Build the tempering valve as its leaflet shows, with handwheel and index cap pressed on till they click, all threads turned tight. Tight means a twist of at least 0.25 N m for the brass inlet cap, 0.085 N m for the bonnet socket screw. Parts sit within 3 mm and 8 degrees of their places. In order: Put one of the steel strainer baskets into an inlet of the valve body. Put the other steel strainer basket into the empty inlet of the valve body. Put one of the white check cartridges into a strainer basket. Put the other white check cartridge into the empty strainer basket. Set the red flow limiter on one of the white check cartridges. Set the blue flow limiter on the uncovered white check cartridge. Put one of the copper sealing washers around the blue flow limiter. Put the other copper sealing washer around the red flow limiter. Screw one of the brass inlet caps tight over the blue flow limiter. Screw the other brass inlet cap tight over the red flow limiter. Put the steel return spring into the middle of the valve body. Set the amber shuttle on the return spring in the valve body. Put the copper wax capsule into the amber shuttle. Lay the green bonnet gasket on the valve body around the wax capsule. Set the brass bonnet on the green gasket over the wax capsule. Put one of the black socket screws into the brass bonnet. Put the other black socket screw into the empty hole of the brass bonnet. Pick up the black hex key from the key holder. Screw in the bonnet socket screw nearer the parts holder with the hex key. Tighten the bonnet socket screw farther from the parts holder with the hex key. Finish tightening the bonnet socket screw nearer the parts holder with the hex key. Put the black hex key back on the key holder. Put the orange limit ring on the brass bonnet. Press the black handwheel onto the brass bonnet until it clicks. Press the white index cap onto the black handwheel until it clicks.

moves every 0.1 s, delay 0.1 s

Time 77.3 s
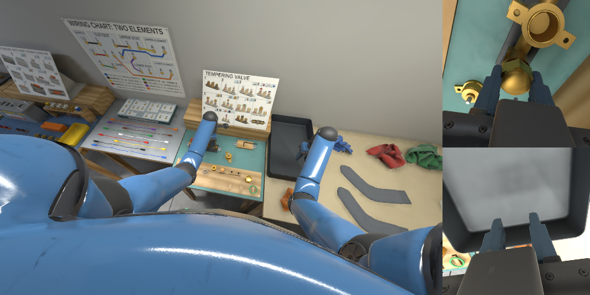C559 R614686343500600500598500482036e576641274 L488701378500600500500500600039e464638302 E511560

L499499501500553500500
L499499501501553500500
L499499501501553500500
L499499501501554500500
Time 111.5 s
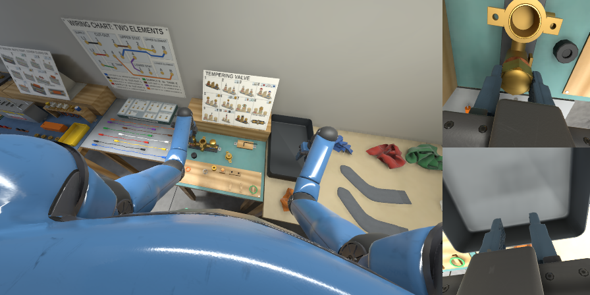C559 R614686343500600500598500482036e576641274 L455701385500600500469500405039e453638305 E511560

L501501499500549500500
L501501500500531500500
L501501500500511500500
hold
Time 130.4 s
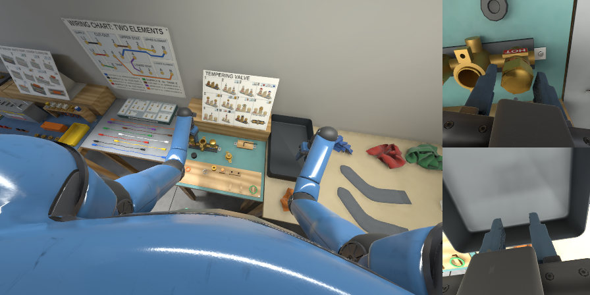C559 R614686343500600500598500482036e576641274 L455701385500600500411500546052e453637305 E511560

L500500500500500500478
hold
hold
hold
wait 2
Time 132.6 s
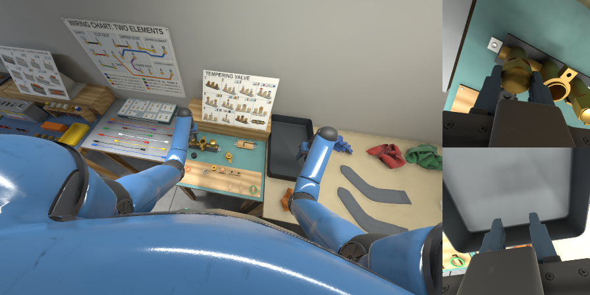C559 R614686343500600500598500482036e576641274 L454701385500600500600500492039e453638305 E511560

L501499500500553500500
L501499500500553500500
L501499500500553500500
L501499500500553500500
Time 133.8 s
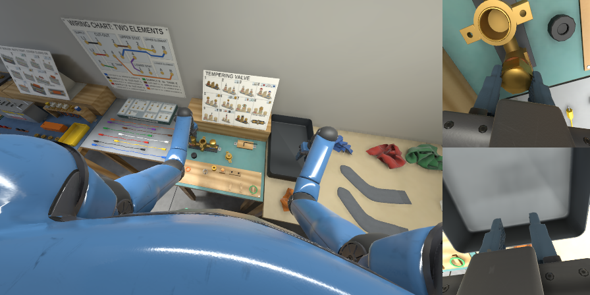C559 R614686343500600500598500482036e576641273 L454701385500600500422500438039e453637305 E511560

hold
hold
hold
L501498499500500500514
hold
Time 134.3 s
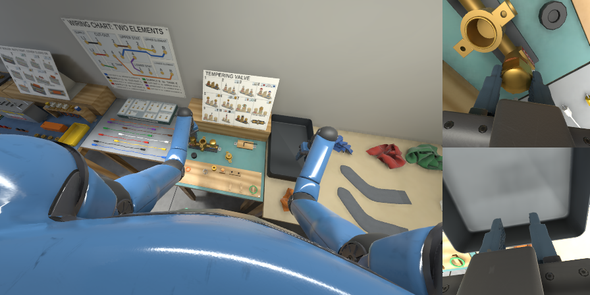C559 R614686343500600500598500482036e577641274 L455701385500600500416500446039e453637305 E511560

hold
hold
hold
hold
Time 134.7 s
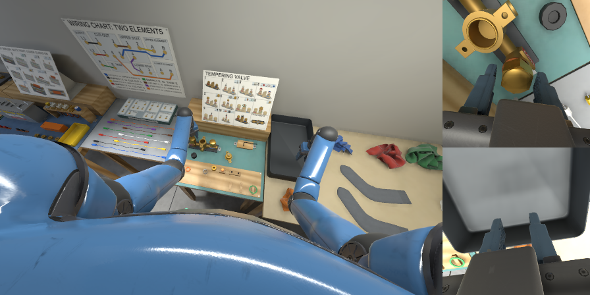C559 R614686343500600500598500482036e576641274 L455701385500600500416500446053e453637305 E511560

L499501500500489500500
L499501500500468500500
L500500500500454500500
L500499500500451500500
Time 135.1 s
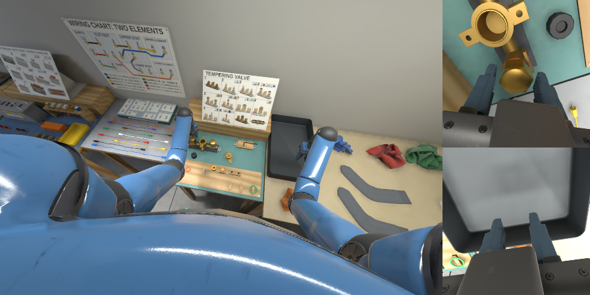C559 R614686343500600500598500482036e576641274 L455701385500600500445500417053e453637305 E511560

L500499500500451500500
L500500500500450500500
L500500500500450500500
L500500499500449500500
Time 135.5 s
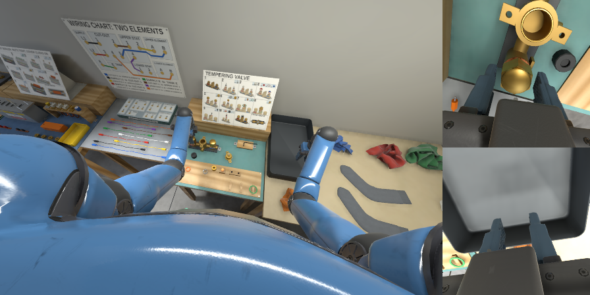C559 R614686343500600500598500482036e576641274 L454701385500600500507500400053e453637305 E511560

L500499499500450500500
L500499500500450500500
L500499500500450500500
L500500500500450500500
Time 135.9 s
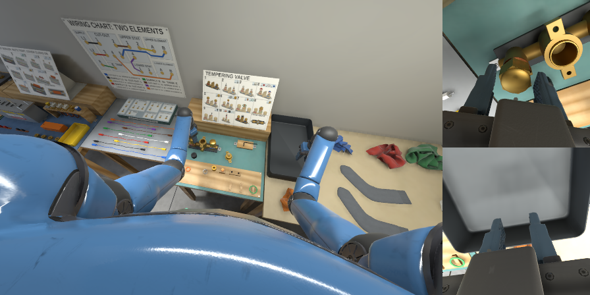C559 R614686343500600500598500482036e576641274 L455701385500600500580500440053e453637305 E511560

L500500500500450500500
L500500500500450500500
L500499500500450500500
L500499500500450500500
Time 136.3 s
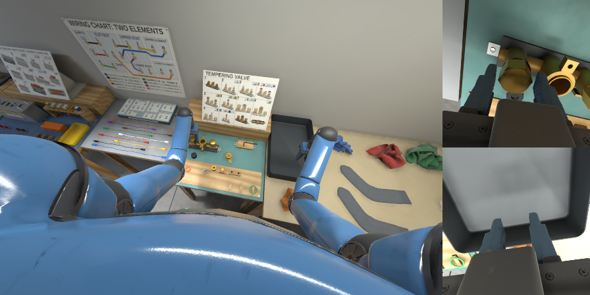C559 R614686343500600500598500482036e576641274 L455701385500600500599500512053e453637305 E511560

L500500500500450500500
L500500499500450500500
L500500499500450500500
L500500500500450500500
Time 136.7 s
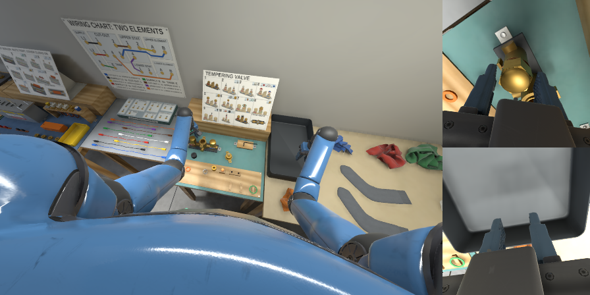C559 R614686343500600500598500482036e576641274 L455701385500600500570500571053e453637305 E511560

L500499500500450500500
L500499500501450500500
L500500500501461500500
L500500500500481500500
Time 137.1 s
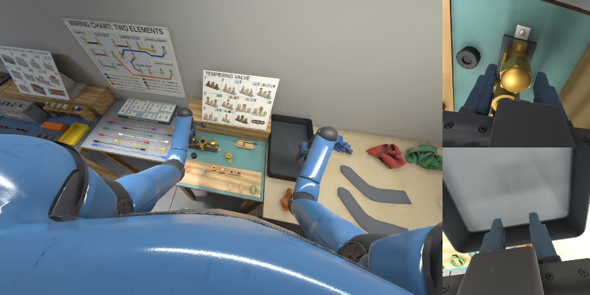C559 R614686343500600500598500482036e576641274 L455701385500600500504500600053e453637305 E511560

hold
hold
L500500499500501500478
hold
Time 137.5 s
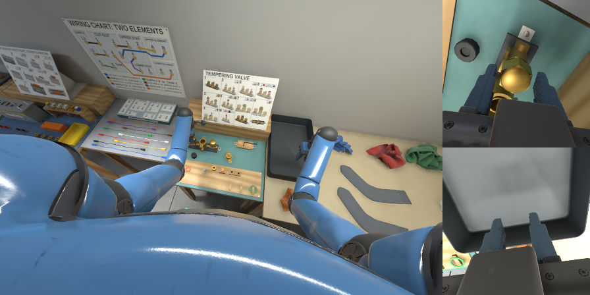C559 R614686343500600500598500482036e576641274 L455701385500600500495500600053e453637305 E511560

hold
hold
hold
hold
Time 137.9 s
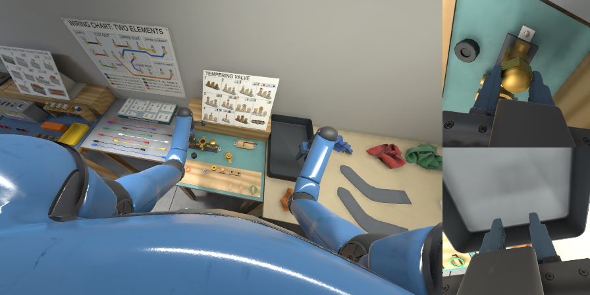C559 R614686343500600500598500482036e576641274 L455701385500600500495500600039e453638305 E511560

L500499500500511500500
L500499500500531500500
L500499500500545500500
L500499500500549500500
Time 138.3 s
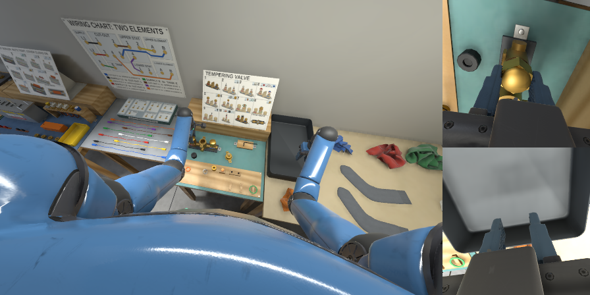C559 R614686343500600500598500482036e576641274 L455701385500600500535500594039e453638305 E511560

L500499500500550500500
L500499500500551500500
L500499500500551500500
L500499500500550500500
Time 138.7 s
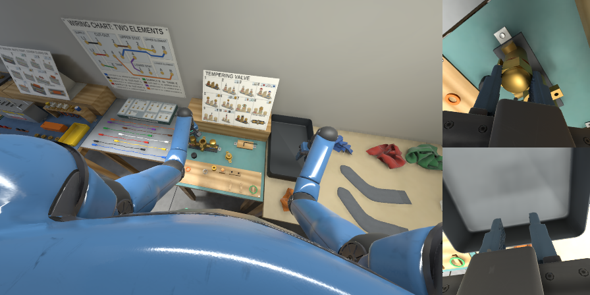C559 R614686343500600500598500482036e576641274 L455701385500600500586500552039e453638305 E511560

L500499501500550500500
L500499501500550500500
L500499501500550500500
L501499501500550500500
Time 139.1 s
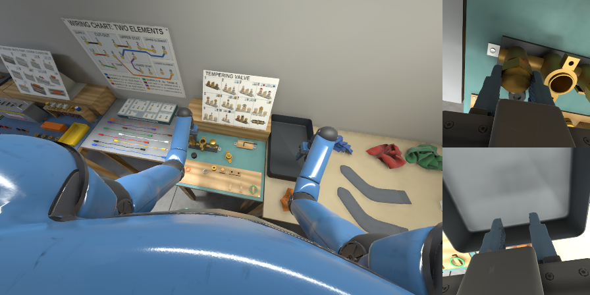C559 R614686343500600500598500482036e576641274 L454701385500600500595500470039e453638305 E511560

L501499501500550500500
L501499501500550500500
L501499500500551500500
L501499500500550500500
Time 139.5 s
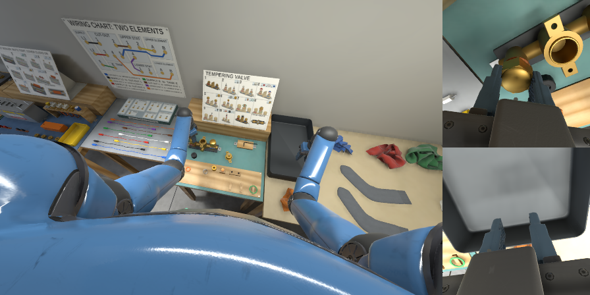C559 R614686343500600500598500482036e577641274 L454701385500600500548500412039e453637305 E511560

L501499500500550500500
L501499500500551500500
L501499500500551500500
L501499500501550500500
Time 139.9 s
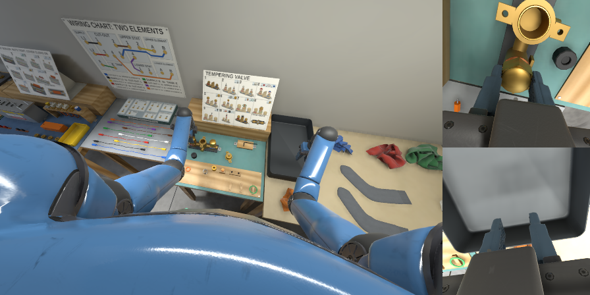C559 R614686343500600500598500482036e576641274 L454701385500600500474500403039e453637305 E511560

L501498500501550500500
L501498500501550500500
L501498500501539500500
L501498499501519500500
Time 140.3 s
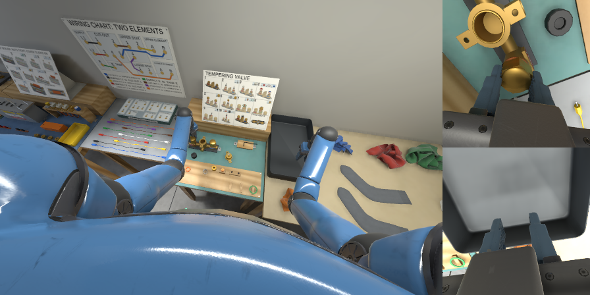C559 R614686343500600500598500482036e576641273 L454701384500600500421500438039e453637305 E511560

hold
hold
L501498499500503500513
hold
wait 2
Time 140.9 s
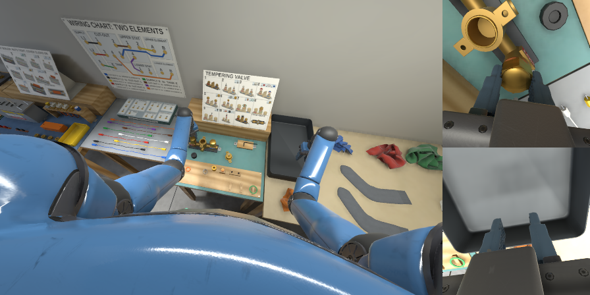C559 R614686343500600500598500482036e577641273 L454701385500600500417500444039e453637305 E511560

hold
hold
L499501500500500500500
hold
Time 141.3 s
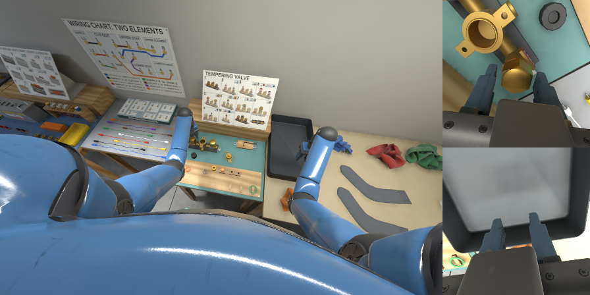C559 R614686343500600500598500482036e576641274 L455701385500600500416500446052e453637305 E511560

L500500500
hold
hold
L500490499
L501482498500499500500
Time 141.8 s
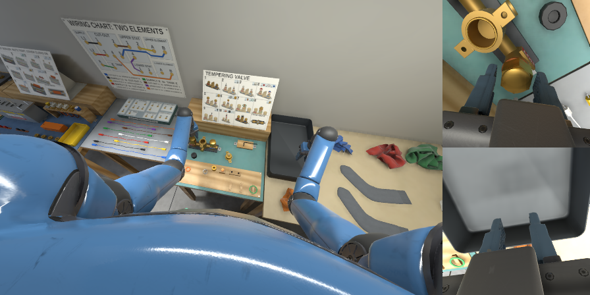C559 R614686343500600500598500482036e576641274 L455700385500600500416500446052e453638305 E511560

L504483490500492500500
L508488481500484500500
L512495472500471500500
L514501468500460500491
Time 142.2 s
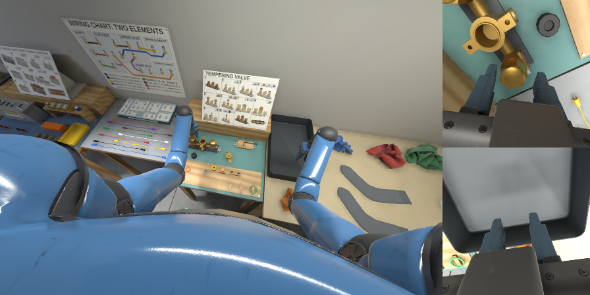C559 R614686343500600500598500482036e576641274 L457694379500600501427500432052e454641297 E511560

L515506467500455500500
L514508468499454499500
L513511470499454499500
L513512471500454500500
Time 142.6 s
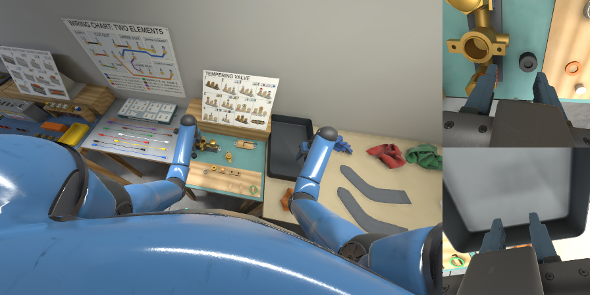C559 R614686343500600500598500482036e576641274 L463696367500600500477500403047e454645287 E511560

L513513471500454500500
L513513470500454500500
L513512470500455500500
L514512470500455499500
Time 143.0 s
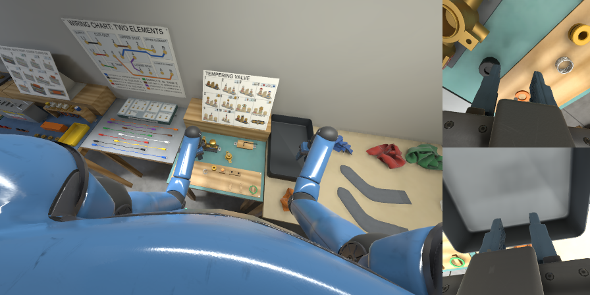C559 R614686343500600500598500482036e576641274 L469702352499600501553501415043e454649272 E511560

L514513469499454499500
L513514470499455500500
L511511475500464500500
L508508480500475500500
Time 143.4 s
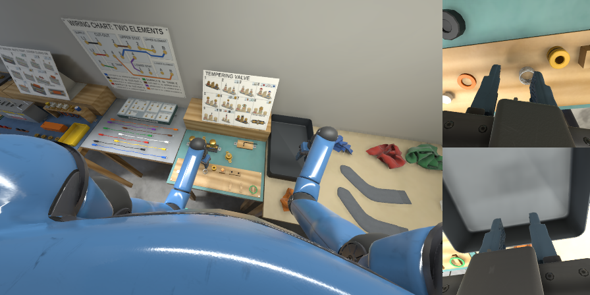C559 R614686343500600500598500482036e576641274 L475707340500600500591500460043e453650264 E511560

L505504489500487499500
hold
hold
hold
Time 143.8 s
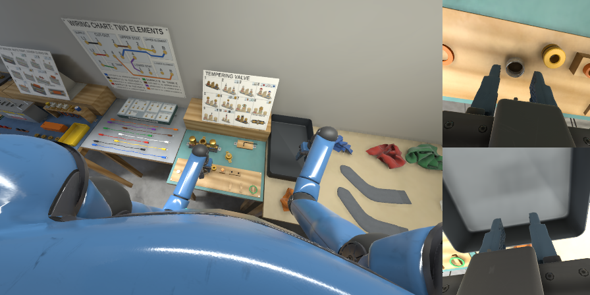C559 R614686343500600500598500482036e576641274 L477709335500600500598500482043e452650259 E511560

hold
L499508500
L499516500
L499515500
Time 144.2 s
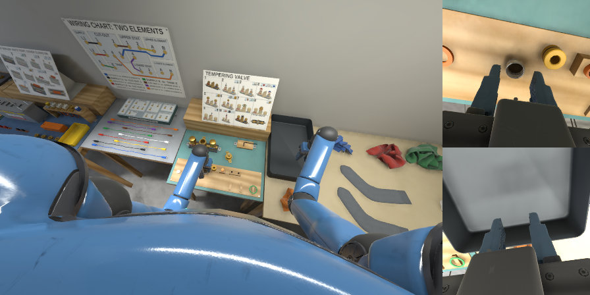C559 R614686343500600500598500482036e576641274 L477712335500600500598500482043e452650259 E511560

L499510500
L500506500
hold
hold
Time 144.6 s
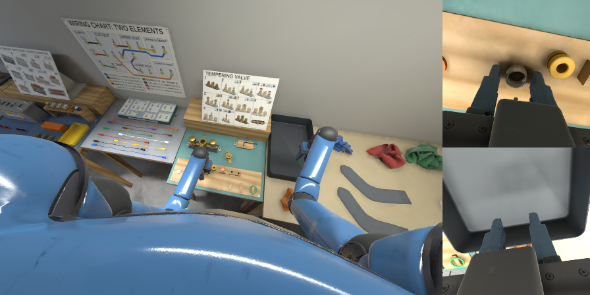C559 R614686343500600500598500482036e576641274 L477716335500600500598500482043e452650259 E511560

L500499499500500500482
hold
hold
hold
hold
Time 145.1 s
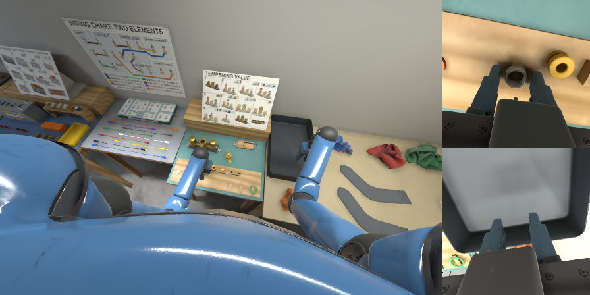C559 R614686343500600500598500482036e576641274 L477716335500600500598500482043e452650259 E511560

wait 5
L500501500
hold
hold
L500494502
L499486506
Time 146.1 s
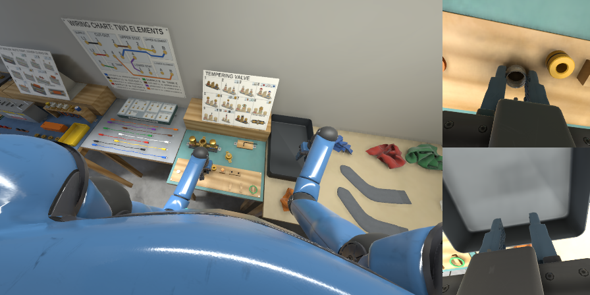C559 R614686343500600500598500482036e576641274 L477715335500600500598500482028e452650260 E511560

L498482517
L497481529
L496480538
L495479542500500501500
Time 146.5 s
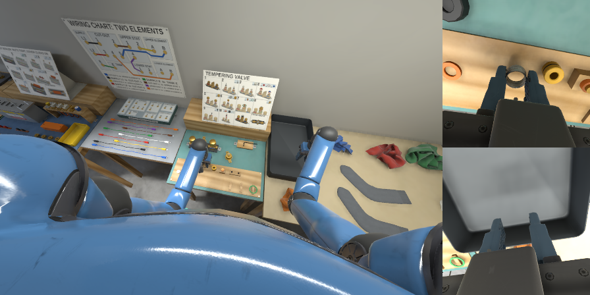C559 R614686343500600500598500482036e576641274 L476708345500600500598500482028e454650266 E511560

L495480542
L495480542
L495482542
L495485542
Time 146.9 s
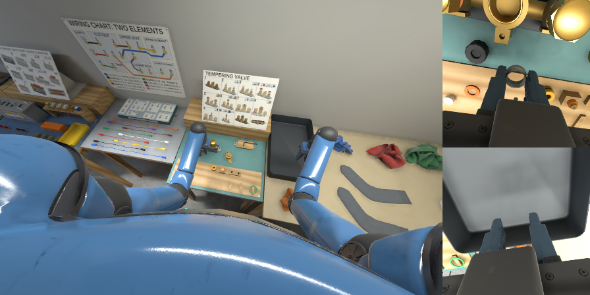C559 R614686343500600500598500482036e576641274 L473699363500600500598500482028e457647283 E511560

L495491539
L496497535
L497502524
L498504513
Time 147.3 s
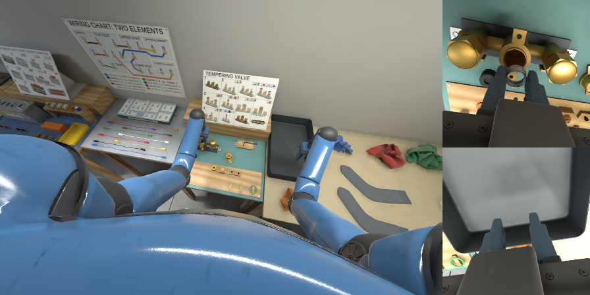C559 R614686343500600500598500482036e576641274 L472697379500600500598500482028e458640299 E511560

L499503505
hold
L500499499
hold
